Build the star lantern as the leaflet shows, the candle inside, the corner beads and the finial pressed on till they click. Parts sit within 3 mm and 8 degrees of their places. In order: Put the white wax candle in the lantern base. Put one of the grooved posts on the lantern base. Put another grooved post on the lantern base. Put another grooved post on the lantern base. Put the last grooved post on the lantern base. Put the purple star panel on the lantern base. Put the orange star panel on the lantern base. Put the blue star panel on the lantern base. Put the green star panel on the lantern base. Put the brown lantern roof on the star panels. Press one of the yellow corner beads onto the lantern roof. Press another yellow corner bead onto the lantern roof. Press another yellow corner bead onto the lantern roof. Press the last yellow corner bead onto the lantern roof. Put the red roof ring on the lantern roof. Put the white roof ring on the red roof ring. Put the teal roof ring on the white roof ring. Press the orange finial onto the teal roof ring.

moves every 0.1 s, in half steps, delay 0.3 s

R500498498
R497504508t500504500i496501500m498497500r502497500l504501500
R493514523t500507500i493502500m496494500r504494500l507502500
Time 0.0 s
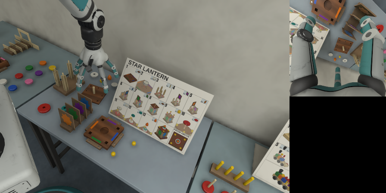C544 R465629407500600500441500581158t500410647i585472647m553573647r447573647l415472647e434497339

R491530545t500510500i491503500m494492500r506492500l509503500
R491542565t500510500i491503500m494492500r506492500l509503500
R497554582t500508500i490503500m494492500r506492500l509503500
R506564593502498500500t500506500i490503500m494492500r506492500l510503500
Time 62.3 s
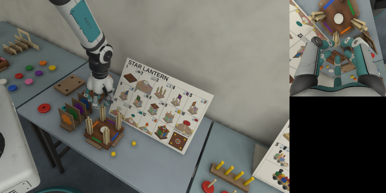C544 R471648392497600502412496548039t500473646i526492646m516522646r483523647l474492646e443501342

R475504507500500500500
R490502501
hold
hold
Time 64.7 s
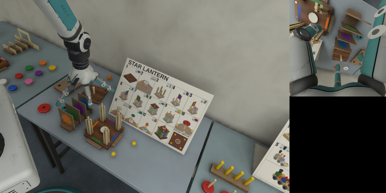C544 R453646399500600500460500592126t500428647i613463629m542557647r458557647l388463629e433499344

R478508502500572500500t500507500m494491500r506491500
R478510502500564500500t500508500m493491500r507491500
R480512500500548500500t500508500m493491500r507491500
R482514498502528500500t500508500m493491500r507490500
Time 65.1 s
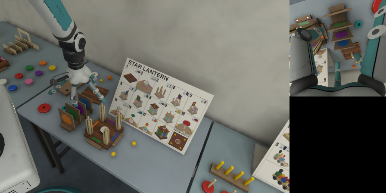C544 R449648400501600500517500599103t500436647i613463629m534547647r466546647l388463629e432500346

R488510497502514500500t500509500m493491500r507490500
Rt500510500m493491500r507490500
Rt500510500m493490500r507491500
Rt500510499m493490499r507491499
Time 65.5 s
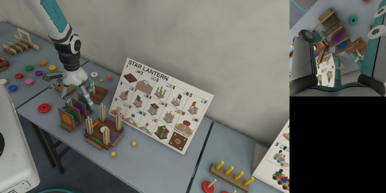C544 R445651400501600500546499589078t500446647i613463629m526536647r475535647l388463629e430501348

Rt500511499m493490499r507491499
Rt500511500m493491500r507490500
Rt500511500m493491500r507490500
Rt500511500m497496500r503496500
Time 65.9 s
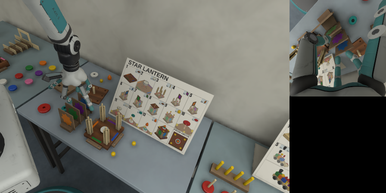C544 R445651400501600500547499588051t500459647i613463629m518525647r483524647l388463629e430501348

Rt500511500m497495500r503496500
Rt500511500m498497500r501498500
Rt500502498m497496498r503496498
Rt500512493i498501502m492489493r508489493l502501502
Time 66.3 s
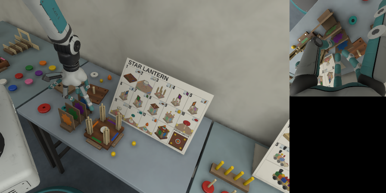C544 R445651400501600500547499588027t500474647i613463629m512516647r489515647l388463629e430501348

Rt500502500i500500499m500499500r499500500l500500499
Ri500500499r498503502
Rt500498504l498500498
Rt500505497i499500501m496496497r504496497l501500501
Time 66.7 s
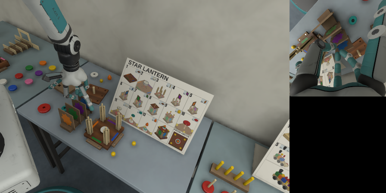C544 R445651400501600500547499588008t500485643i612464630m507509644r494508644l388464630e430501348

Rt500501500i500500501m500501500r499501500l499500500
hold
Ri501500499r498503502
Rm501502501
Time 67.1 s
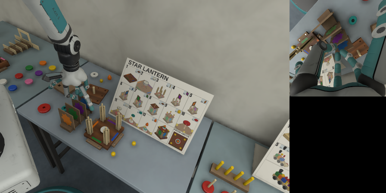C544 R445651400501600500547499588010t500486645i612464630m508510645r493510645l388464630e430501348

hold
R500508498i503499497
R500522498500500502500
R500530496
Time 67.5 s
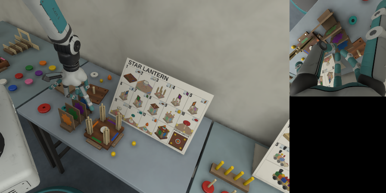C544 R445651400501600500547499588016t500484646i610464632m509512646r490513647l387463629e430501348

R500532498500502500500
R500528498
R498522498
R500516498
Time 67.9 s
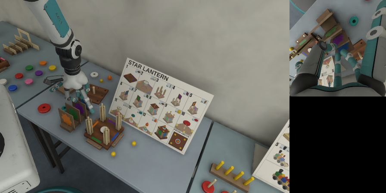C544 R445656400500600500547500588016t500484646i611464631m509513646r490513647l387463629e431503352

R500510496
R500504496
hold
hold
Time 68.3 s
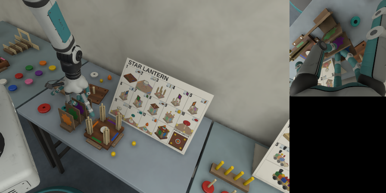C544 R445661400500600500548500588016t500484646i611464631m509513646r490513647l387463629e432507356

Rt500502500i501499498m499498500r502498500
Rt500504500m497496500r503496500
Rt500504500r503496500
Rt500505500i503499497m497496500r503495500
Rt500504500m497496500r504495500
Rt500505500m496496500r505494501
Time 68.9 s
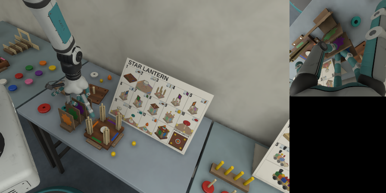C544 R445661400500600500548500588012t500486646i610464632m508511647r492511647l387463629e433507356

Rt500499500m495494502
Rt500502498i503499497m496496498r503496496l501500501
Ri501500499m497498495l502501502
Rt500505499m496498495r505496497l503501503
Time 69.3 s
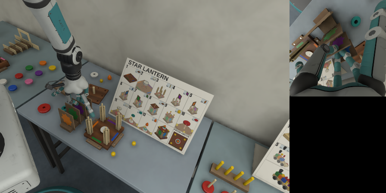C544 R445661400500600500548500588004t500490647i609464632m507508648r494508649l387463629e433507356

Rt500505499i501500500
Ri501500499r505496498l502501502
hold
R498498498i499501501l501500501
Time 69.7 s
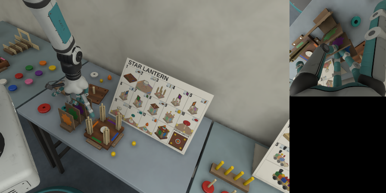C544 R445661400500600500548500588003t500490647i608465633m506507648r494506648l389464631e433507356

R498494498i497501502
R498488496r504496497
R498478496
R501466494
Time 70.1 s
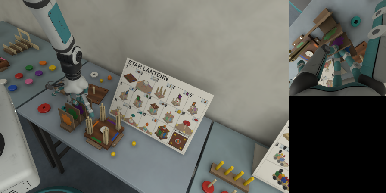C544 R445661400500600500548500588003t500490648i608465633m507507648r494507649l391465633e432507356

R505452490
R514440483
R531432471
R552428463
